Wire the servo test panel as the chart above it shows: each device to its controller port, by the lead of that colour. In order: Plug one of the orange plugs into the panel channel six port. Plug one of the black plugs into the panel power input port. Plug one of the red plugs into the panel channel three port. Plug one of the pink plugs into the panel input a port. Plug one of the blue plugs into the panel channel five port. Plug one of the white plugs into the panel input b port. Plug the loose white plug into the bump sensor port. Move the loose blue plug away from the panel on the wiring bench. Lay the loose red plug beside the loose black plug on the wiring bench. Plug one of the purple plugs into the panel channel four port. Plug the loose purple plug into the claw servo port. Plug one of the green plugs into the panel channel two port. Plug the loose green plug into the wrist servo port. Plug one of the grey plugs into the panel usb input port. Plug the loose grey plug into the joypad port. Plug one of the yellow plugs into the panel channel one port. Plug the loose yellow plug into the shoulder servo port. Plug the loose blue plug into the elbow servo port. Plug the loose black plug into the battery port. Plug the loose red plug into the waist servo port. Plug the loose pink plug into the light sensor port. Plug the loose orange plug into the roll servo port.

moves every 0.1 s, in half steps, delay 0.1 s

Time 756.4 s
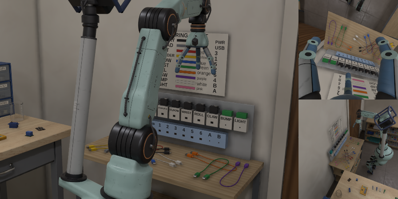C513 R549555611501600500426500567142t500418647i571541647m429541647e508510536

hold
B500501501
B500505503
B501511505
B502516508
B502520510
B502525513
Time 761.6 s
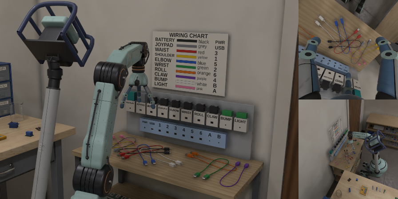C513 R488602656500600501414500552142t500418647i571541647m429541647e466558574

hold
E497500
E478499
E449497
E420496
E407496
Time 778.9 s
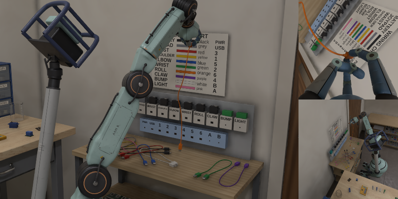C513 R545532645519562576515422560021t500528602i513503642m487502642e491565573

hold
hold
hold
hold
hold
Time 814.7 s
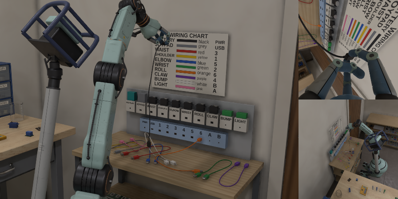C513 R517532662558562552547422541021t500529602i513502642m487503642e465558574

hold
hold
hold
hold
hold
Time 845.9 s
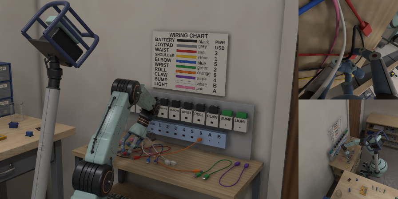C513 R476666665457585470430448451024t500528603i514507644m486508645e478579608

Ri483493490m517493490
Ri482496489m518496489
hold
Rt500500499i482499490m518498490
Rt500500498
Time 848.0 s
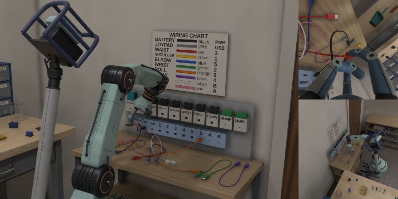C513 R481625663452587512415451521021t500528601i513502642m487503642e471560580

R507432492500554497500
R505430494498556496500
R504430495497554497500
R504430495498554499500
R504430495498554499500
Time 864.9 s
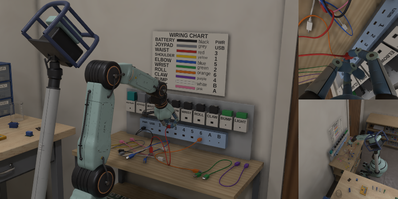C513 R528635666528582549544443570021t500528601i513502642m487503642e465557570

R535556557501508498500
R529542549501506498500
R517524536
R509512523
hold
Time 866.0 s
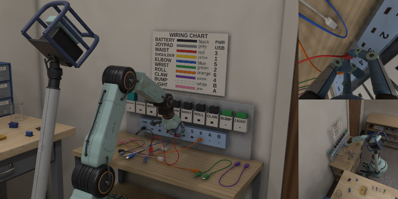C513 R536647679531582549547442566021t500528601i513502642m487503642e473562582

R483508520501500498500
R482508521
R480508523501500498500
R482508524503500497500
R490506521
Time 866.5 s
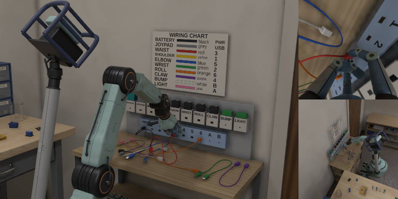C513 R532649685532581550547441566020t500528601i513502642m487503642e473563585

R500502516
R507500514502500501500
R508500512
R506500511
R506500511
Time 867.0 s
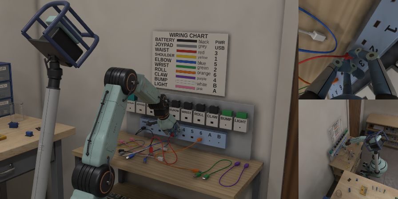C513 R532650689533580551546440565020t500528601i513501641m486502642e475565588

hold
hold
hold
hold
Ri507505499m493505499
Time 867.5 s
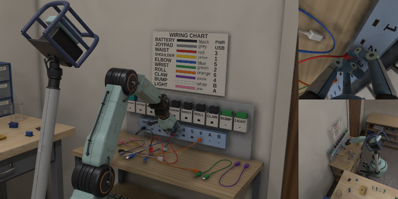C513 R532650690533580551546440565020t500528601i513501641m486501641e475565588

Ri507506499m493506499
Rm493506498
Rt500500501i508506499m493506499
Ri506506503m495506503
Rt500500502i501504504m500503504
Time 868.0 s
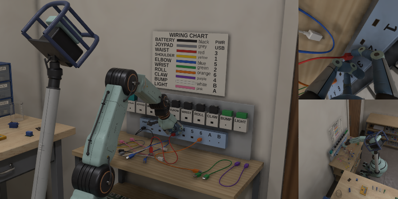C513 R532650691533580551546440565032t500528601i520507639m479508639e475565589

Rt500500501i496501503m504501503
Ri496500503m504500503
Ri498501503m502501503
Ri500501503m500501503
hold
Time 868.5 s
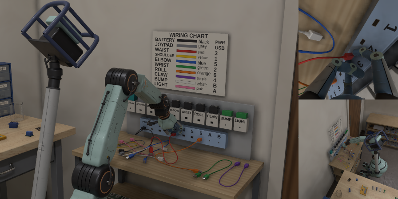C513 R532650690533580551546440565034t500528602i520511646m480512646e475565589

Ri500500501
R498500499
R492500491
R489500480497498503500
R488500474492494509500
R488500477490490515500
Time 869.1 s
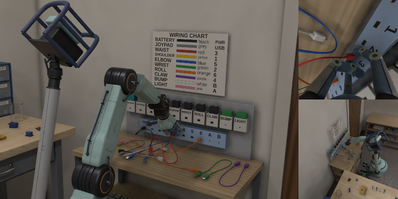C513 R530650687531581550547442566034t500528602i520511646m480511646e474564586

R493500486492492512500
R498500496
hold
hold
Ri491495500m508495500
hold
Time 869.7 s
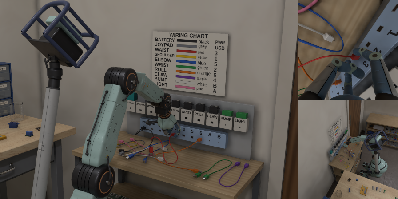C513 R529650685523585547547448571033t500528602i520511646m480511646e475564586

Ri491495500m509495500
hold
hold
hold
hold
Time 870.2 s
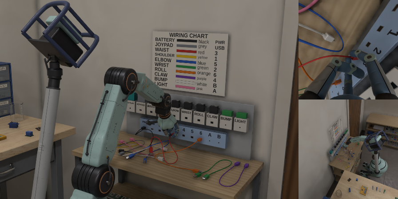C513 R529650685523585547547448571019t500528602i510506647m489506647e475564586

hold
hold
Rt500500499
Rt500500498
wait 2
R502500504
R503500508t500500501
R506502511t500500502
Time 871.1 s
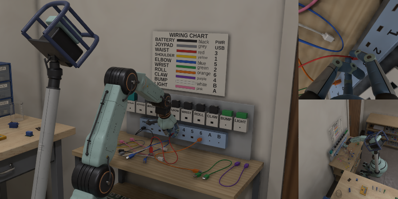C513 R529650685523585547547448571018t500528600i510505647m489505646e475564587

R508500512i500502500
R508498515i499505500m502506501
R510496516i499509501m502511502
R511496518t500500498i498515502m502516503
R513496519i499517504m499518505
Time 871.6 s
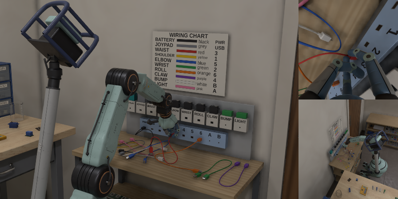C513 R530650687523585547547448571017t500528602i511501645m490500645e476566589

R511498518i500518504m496520505
hold
R511500518
R510502516
R505500507
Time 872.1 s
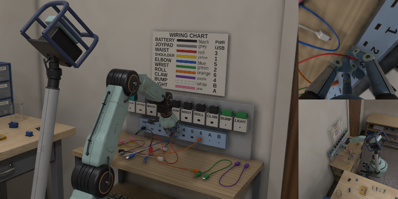C513 R531650688523586546548449572017t500528600i510501645m489500646e477566589

R498498496t500500502i501509502m502510501
R494494489i501512502m502513500
R490490487i502511501m503513499
R492494491t500500499i502508501m503510499
R498498496t500500498i501500500m501501500
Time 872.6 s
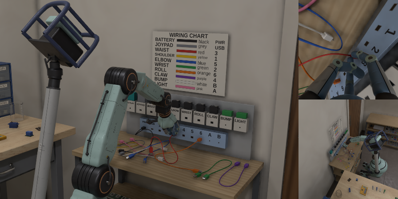C513 R529649685523585547547448571026t500528602i511514648m492515646e474564586

Ri500493499m498491500
Ri499492499m497489501
Ri510501499m487499500
Rt500500501i509503499m490503500
Rt500500502i509504500m491505500
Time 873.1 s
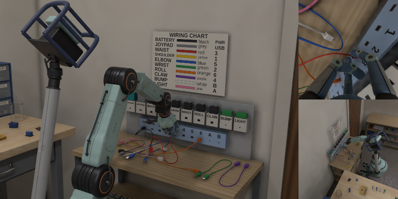C513 R529649685523585547547448571029t500528600i517511647m484509646e474564585

Ri506503500m493504500
hold
hold
hold
hold
hold
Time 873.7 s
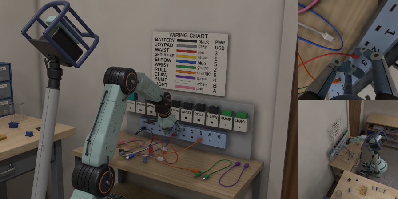C513 R529649685523585547547448571038t500528602i523513647m477513646e474564585

hold
R495490493
R489480485
R473470479500494500500
R458468482498486499500
R439476497498472499500
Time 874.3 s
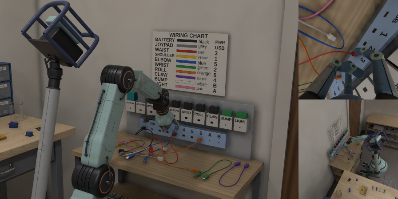C513 R523643681522585548543447573038t500528602i523513647m477513646e471560579

R423486516498460499500
R411494529498452499500
R409500535498448499500
R406504538500448500500
R408508539500448500500
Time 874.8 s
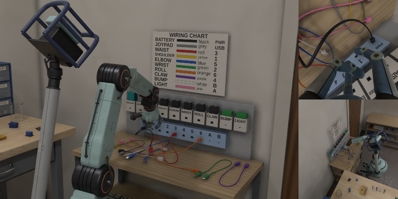C513 R502641687504585552511448585038t500528602i523514647m477513646e469560578

R407512541501446498500
R407518541501446498500
R407520541501448498500
R414524539500452500500
R433530532502462501500
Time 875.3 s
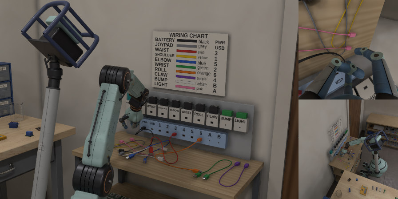C513 R473646698479586547465448578038t500528602i523514647m477513646e469564589

R455534522502474501500
R475532510502486501500
R492524503500494500500
R500514500
hold
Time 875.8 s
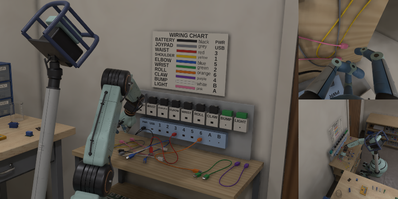C513 R466653701473585544455448573038t500528602i523514647m477513646e469567595

hold
hold
R503516503502492501500
R506532505502484501500
R508544507500482500500
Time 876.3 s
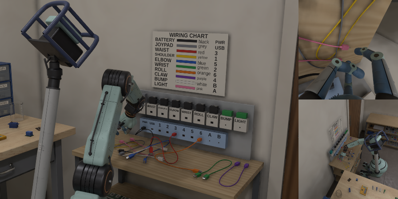C513 R467657701470585543451447570038t500528602i523514647m477513646e470569597

R506548505500482500500
R502540504500488500500
R502528501
R501514498
R500506500
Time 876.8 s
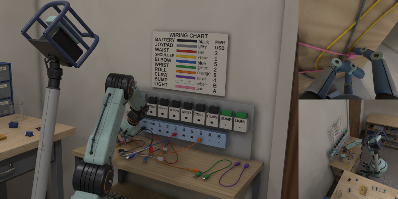C513 R468666702466585540445448565038t500528602i523514647m477513646e472573602

R500502500
hold
hold
hold
hold
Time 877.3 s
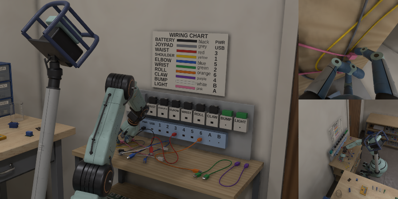C513 R468666702466585540445448565038t500528602i523514647m477513646e472573602

Ri494496500m507496500
Ri487492497m512493497
Ri483490492m517490492
Ri483490491m517490491
Ri484491490m516491490
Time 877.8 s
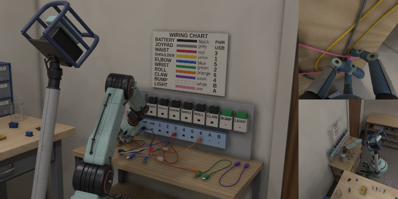C513 R468666702466585540445448565023t500528602i513505643m486505643e472573602

Ri482494489m518494489
Ri482497489m518497489
Ri482498490m518498490
hold
hold
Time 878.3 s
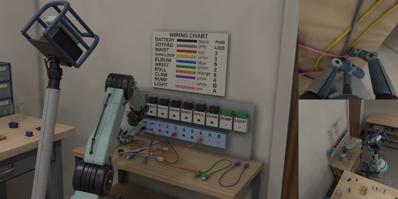C513 R468666702466585540445448565021t500528602i513502642m487503642e472573602

R500488500
R500474500
R500452500502502501500
R500430497502508501500
R501414493503514503500
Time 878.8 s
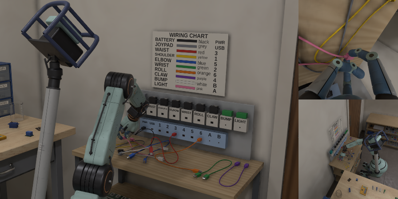C513 R468656702467585541447447566021t500528602i513502642m487503642e471569598

R501404490506520502500
R502398489506522502500
R500396487505524504500
R501398490506524505500
R501398490507524504500
